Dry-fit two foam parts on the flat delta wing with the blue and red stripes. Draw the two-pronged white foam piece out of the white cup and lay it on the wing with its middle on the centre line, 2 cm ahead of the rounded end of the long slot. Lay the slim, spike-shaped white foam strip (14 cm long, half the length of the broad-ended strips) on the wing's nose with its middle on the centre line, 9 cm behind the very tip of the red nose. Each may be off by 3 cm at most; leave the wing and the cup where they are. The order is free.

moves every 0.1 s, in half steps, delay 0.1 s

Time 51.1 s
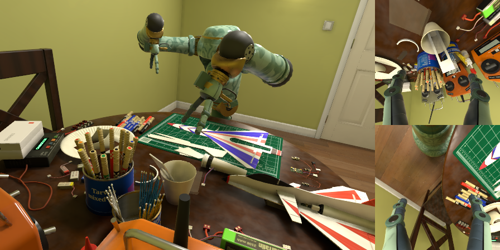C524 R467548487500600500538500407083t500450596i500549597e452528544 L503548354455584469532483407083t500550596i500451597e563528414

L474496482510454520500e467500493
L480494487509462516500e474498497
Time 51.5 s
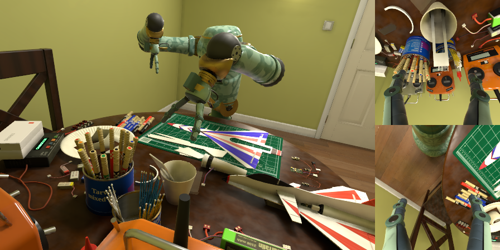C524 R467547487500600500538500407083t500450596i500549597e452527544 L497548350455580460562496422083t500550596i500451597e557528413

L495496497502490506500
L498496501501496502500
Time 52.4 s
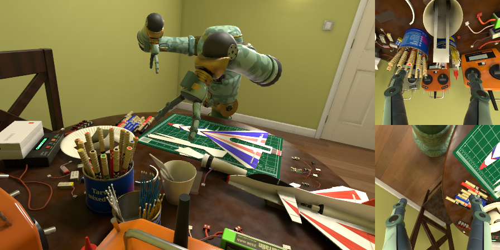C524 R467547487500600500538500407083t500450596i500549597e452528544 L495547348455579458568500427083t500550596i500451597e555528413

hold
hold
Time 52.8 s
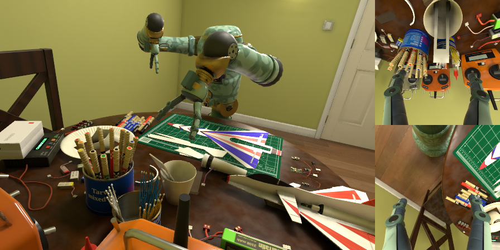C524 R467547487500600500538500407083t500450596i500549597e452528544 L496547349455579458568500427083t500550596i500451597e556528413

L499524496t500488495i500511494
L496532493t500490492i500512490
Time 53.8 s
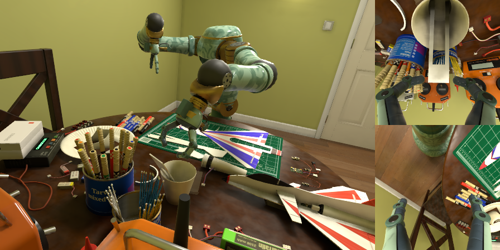C524 R467547487500600500538500407083t500450596i500549597e452528544 L494559345455579458568500427035t500525587i500479585e553531413

hold
Lt500504499
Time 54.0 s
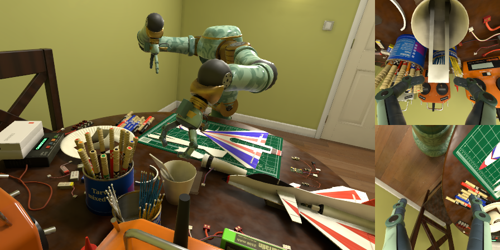C524 R467547487500600500538500407083t500450596i500549597e452528544 L494559345455579458568500427036t500526586i500479585e553531413

hold
hold
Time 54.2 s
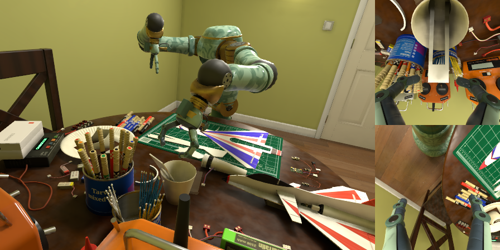C524 R467547487500600500538500407083t500450596i500549597e452528544 L494559345455579458568500427046t500529585i500472586e553531413

hold
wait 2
L498506501502496499500
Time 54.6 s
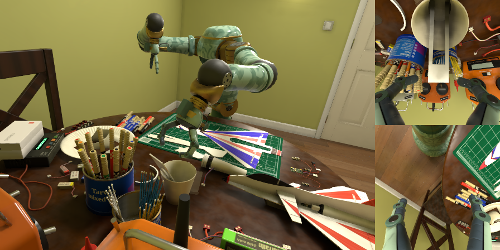C524 R467547487500600500538500407083t500450596i500549597e452528544 L494559345455579458568500427048t500530585i500471586e553531413

L493514496504494499500
L487522491504494499500
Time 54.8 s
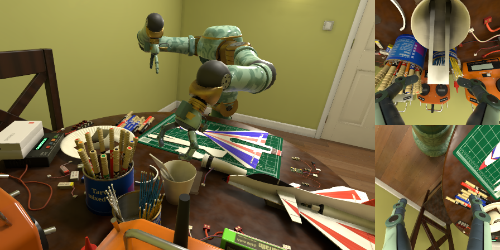C524 R467547487500600500538500407083t500450596i500549597e452528544 L494561345456580458569500428048t500530585i500471586e552532413

L485526490502494501500
L489522491
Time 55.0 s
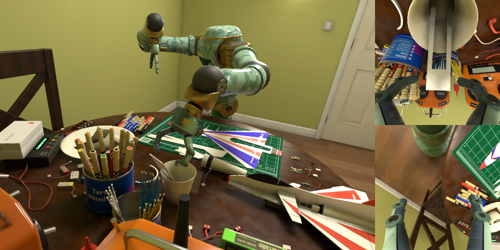C524 R467547487500600500538500407083t500450596i500549597e452528544 L492564343457580459571501429048t500530585i500471586e548532413

L495514495
L498506501
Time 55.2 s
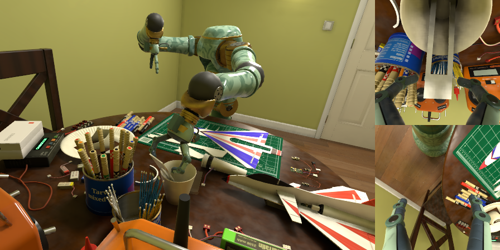C524 R467547487500600500538500407083t500450596i500549597e452528544 L491566342457580458572502430048t500530585i500471586e545533413

hold
hold
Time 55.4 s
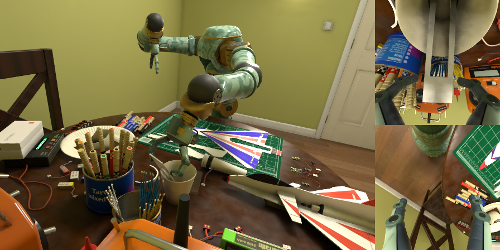C524 R467547487500600500538500407083t500450596i500549597e452528544 L491567342457580458572502430048t500530585i500471586e543534414

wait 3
Lt500489500i500510499
Lt500498501i500504499
Lt500496500
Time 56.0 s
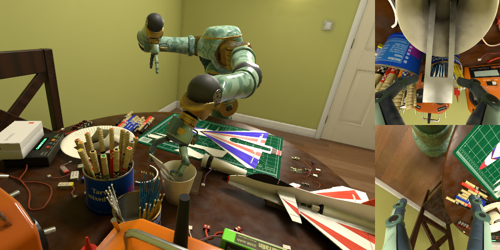C524 R467547487500600500538500407083t500450596i500549597e452528544 L490567342457580458572502430044t500528585i500473586e543534414

Lt500497499i500505499
Lt500496499
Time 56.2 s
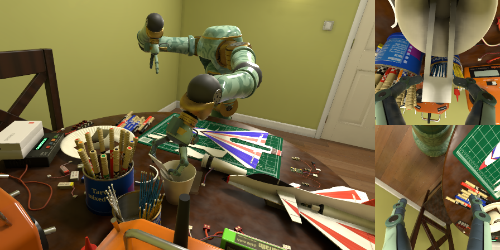C524 R467547487500600500538500407083t500450596i500549597e452528544 L491567342457580458572502430038t500525586i500476585e543534414

hold
Li500501500
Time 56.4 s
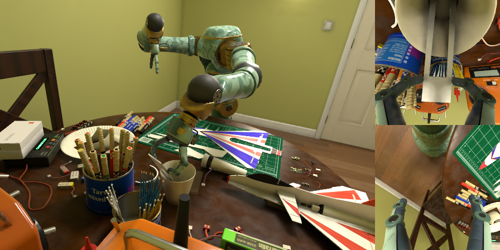C524 R467547487500600500538500407083t500450596i500549597e452528544 L491567342457580458572502430032t500522585i500479585e543534414

Lt500500499i500504499
Lt500499499
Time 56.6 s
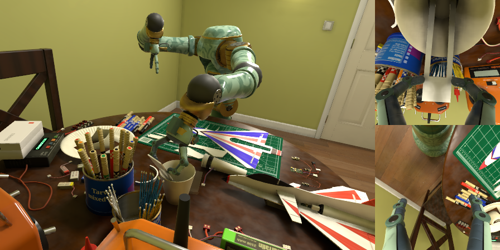C524 R467547487500600500538500407083t500450596i500549597e452528544 L491567342457580458572502430032t500522585i500479585e543534414

Lt500498499i500505498
Lt500497499
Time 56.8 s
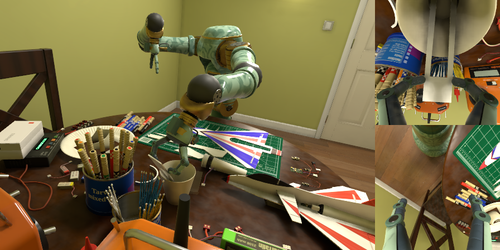C524 R467547487500600500538500407083t500450596i500549597e452528544 L491567342457580458572502430032t500523584i500480585e543534414

hold
hold
L501484504t500495499i500507498
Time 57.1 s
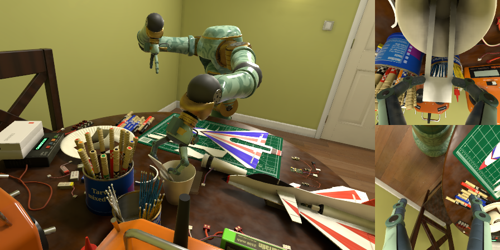C524 R467547487500600500538500407083t500450596i500549597e452528544 L491567342457580458572502430032t500523584i500480585e543534414

L499468502498500501500i500508497
L496442501495500504500t500494498
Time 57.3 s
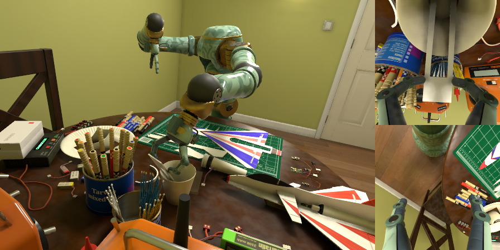C524 R467547487500600500538500407083t500450596i500549597e452528544 L490566342457580458572502430032t500523585i500480585e543533414

L498416501493500506500
L500394506493502506500
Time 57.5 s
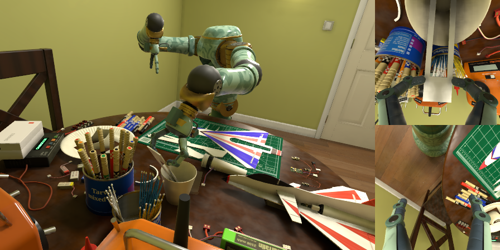C524 R467547487500600500538500407083t500450596i500549597e452528544 L490562341457580458572502430031t500523585i500480585e543531413

L503390518494506502500
L519424553498518486500
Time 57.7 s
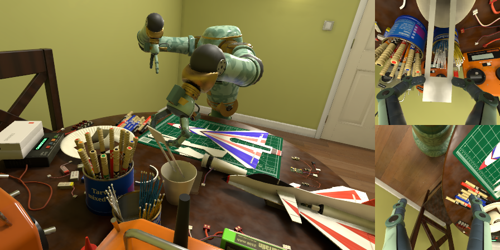C524 R467547487500600500538500407083t500450596i500549597e452528544 L490549341454577455571502430031t500523585i500480585e543527413

L536468590502530470500
L544498604507534465500
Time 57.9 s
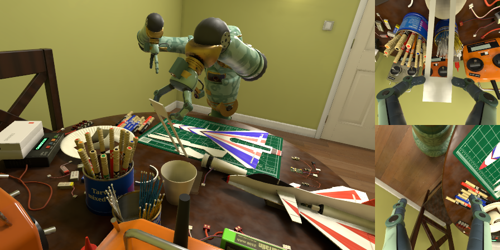C524 R467547487500600500538500407083t500450596i500549597e452528544 L491540346455579458566498425031t500523585i500480585e547525413

L545514606508534462500
L543528608508536462500
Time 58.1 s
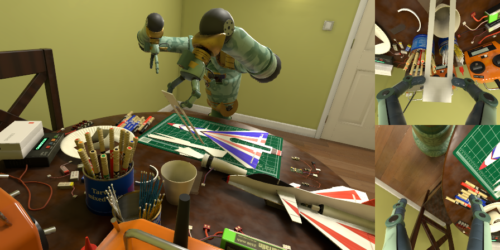C524 R467547487500600500538500407083t500450596i500549597e452528544 L496539357461585464556491417031t500523585i500480585e556526413

L543538608508536462500
L544548604508534462500
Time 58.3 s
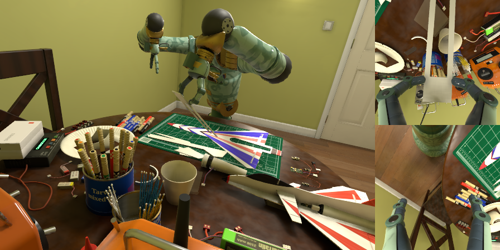C524 R467547487500600500538500407083t500450596i500549597e452528544 L501542369470591471542486410031t500523585i500480585e564526414

L541556601509532464500
L541560599509532464500
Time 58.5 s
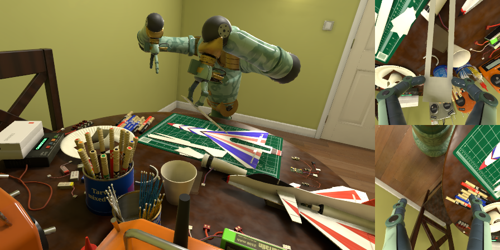C524 R467547487500600500538500407083t500450596i500549597e452528544 L506548381480595477528483405031t500523585i500480585e570525416

L541562599507532465500
L541562601507532465500
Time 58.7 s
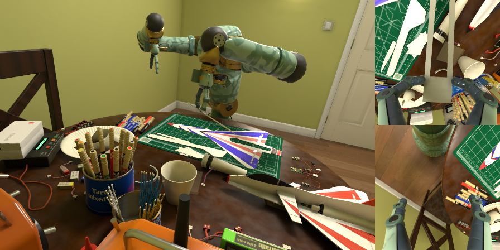C524 R467547487500600500538500407083t500450596i500549597e452528544 L511555391491598482514483402031t500523585i500480585e575525417

L541560601509532464500
L541560599509532464500
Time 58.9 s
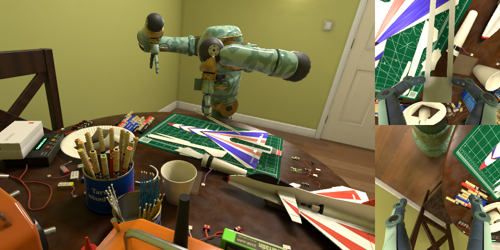C524 R467547487500600500538500407083t500450596i500549597e452528543 L515560399499599484503484401031t500523585i500480585e578524419

L541562599507532467500
L538562597507532467500
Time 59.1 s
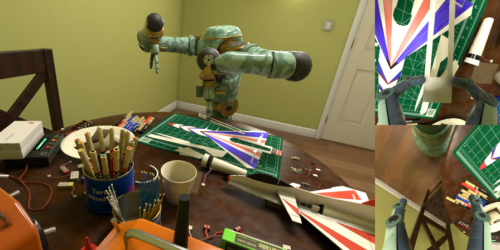C524 R467547487500600500538500407083t500450596i500549597e452528543 L521569413514598486485488402031t500523585i500480585e578524419

L536560590508530469500
L527560567506522477500
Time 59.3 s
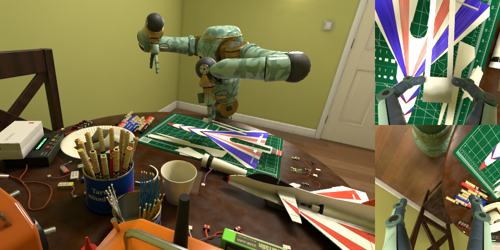C524 R467547487500600500538500407083t500450596i500549597e452528543 L525576424525596486472494404031t500523585i500480585e576525418

L516556541502512487500
L507544519500506494500
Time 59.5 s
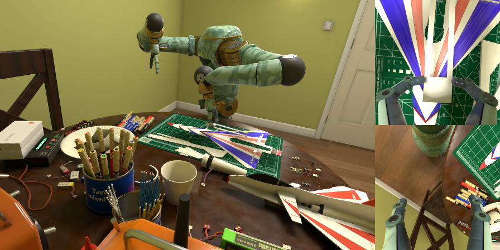C524 R467547487500600500538500407083t500450596i500549597e452528543 L529583431532594486463499407031t500523585i500480585e573528417

L502530508
L501514504
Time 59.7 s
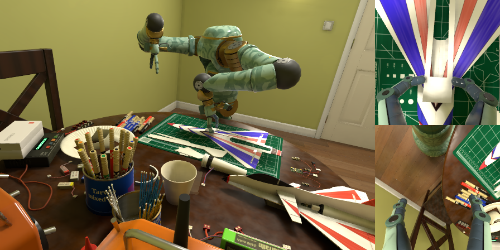C524 R467547487500600500538500407083t500450596i500549597e452528543 L530588434535593485460500408031t500523585i500480585e570530416

hold
hold
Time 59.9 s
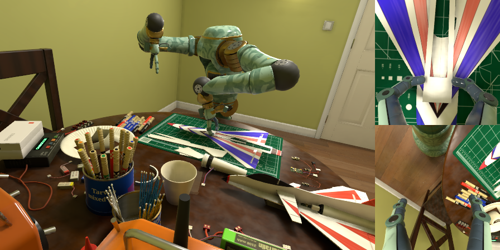C524 R467547487500600500538500407083t500450596i500549597e452528543 L530590434535593485460500408031t500523585i500480585e570531416

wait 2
L500498500
L499498498
hold
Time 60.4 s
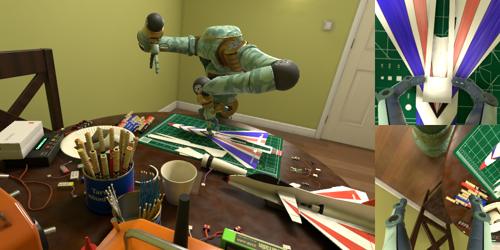C524 R467547487500600500538500407083t500450596i500549597e452528543 L530590434535593485460500408031t500523585i500480585e570531416

hold
hold
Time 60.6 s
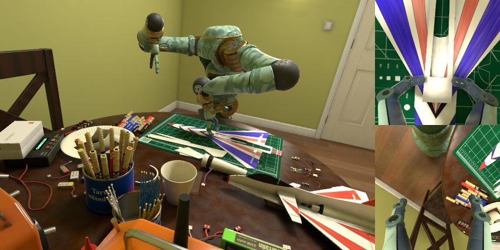C524 R467547487500600500538500407083t500450596i500549597e452528543 L529590433535593485460500408031t500523585i500480585e570531416

Lt500497499i500504499
Lt500501500i500501500
Lt500502500i500498500
Lt500505500i500495500
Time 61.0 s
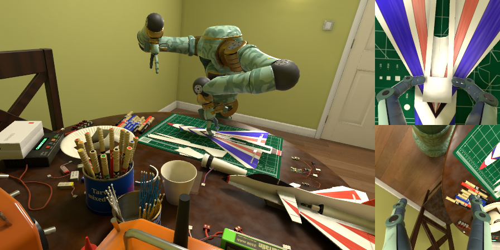C524 R467547487500600500538500407083t500450596i500549597e452528543 L529590433535593485460500408032t500523585i500480585e570531416

Lt500506500i500492501
Li500493501
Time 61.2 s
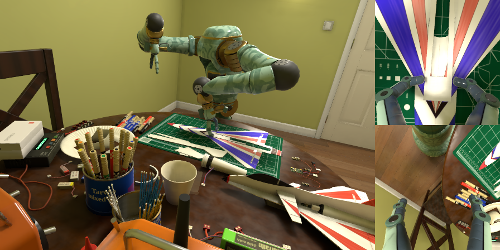C524 R467547487500600500538500407083t500450596i500549597e452528543 L529590433535593485460500408037t500526585i500478585e570531416

hold
hold
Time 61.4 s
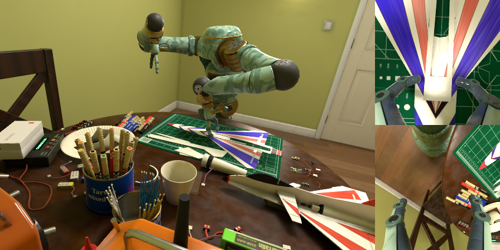C524 R467547487500600500538500407083t500450596i500549597e452528543 L529590433535593485460500408044t500529585i500474586e570531416

hold
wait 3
L501486502t500486500i500511499
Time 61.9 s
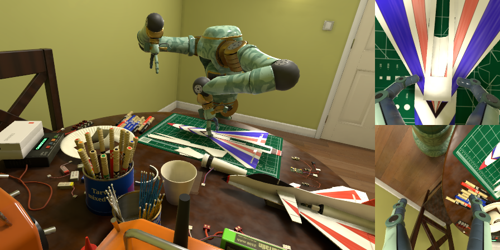C524 R467547487500600500538500407083t500450596i500549597e452528543 L529590433535593485460500408046t500530585i500472586e570531416

L496472501
L471464500501500504500t500488499
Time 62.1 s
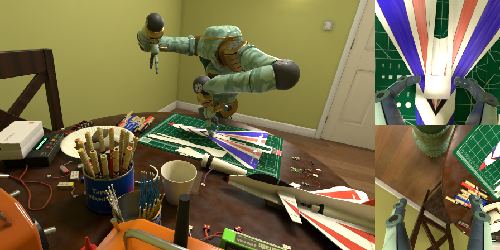C524 R467547487500600500538500407083t500450596i500549597e452528543 L529588433534593485460500408035t500523585i500477586e570530416

L441466498504500507500i500506499
L411482494505500509500t500501500i500501499
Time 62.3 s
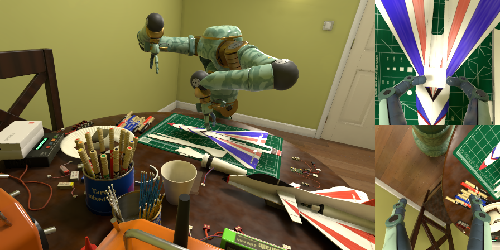C524 R467547487500600500538500407083t500450596i500549597e452528543 L525584433533593486460500408023t500516584i500482585e569530415

L389500490505502511500t500506500i500506498
L379506491506502515500t500502500i500503500
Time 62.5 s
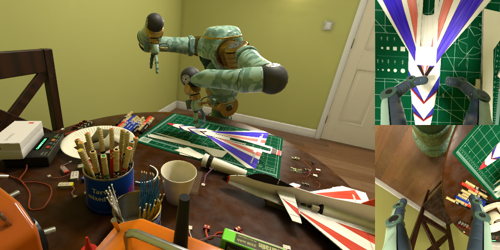C524 R467547487500600500538500407083t500450596i500549597e452528543 L513583432529595488460501408021t500516584i500483584e562534414

L381506492504502515500i500501500
L394506493504502513500t500495499i500504499
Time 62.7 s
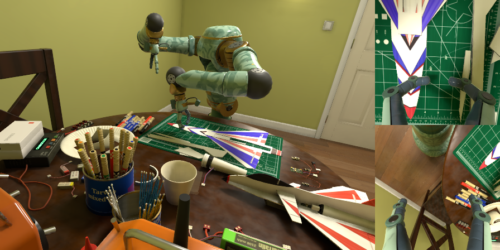C524 R467547487500600500538500407083t500450596i500549597e452528543 L500584431524597490459501409021t500518584i500486584e551538414

L409506493503502512500t500496500i500500501e428512510
L436504495502502508500t500498499i500503499
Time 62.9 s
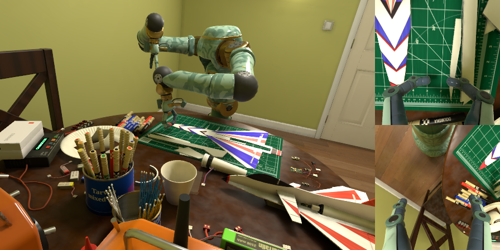C524 R467547487500600500538500407083t500450596i500549597e452528543 L488585430519598492459501409017t500516584i500487584e542541415

L462500498502500506500t500501500i500499501
L484498501t500500501
